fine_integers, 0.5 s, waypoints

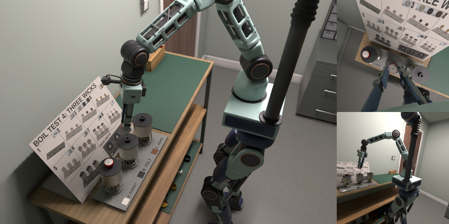R 404 414 247, 15 12 -98, 58 -81 -1, 30. Base. Camera -32 1083 1004, 28 -69 -67, -93 -38 0
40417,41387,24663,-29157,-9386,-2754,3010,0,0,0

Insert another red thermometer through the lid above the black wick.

40401,41413,19710,-29154,-9383,-2758,2390,-1,4,1
